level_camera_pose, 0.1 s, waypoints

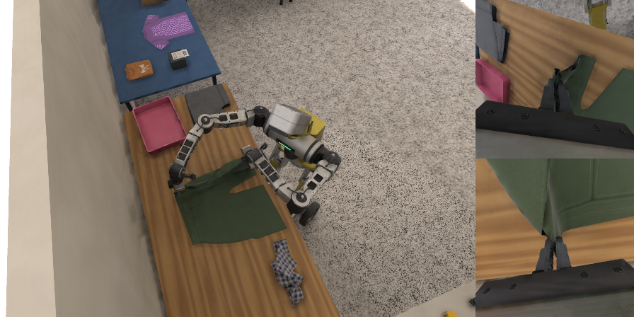R -411 1532 742, -19 98 -8, 41 0 -91, 7. L -35 1430 882, -22 85 48, 40 53 -75, 5. Base. Camera 2393, -5 85 52, 100 5 0
R397883435481598492541500409007 L491858470478585548540553425005 B500500500

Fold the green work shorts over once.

R400879430485599493541500409000 L494852468476582552539557428004
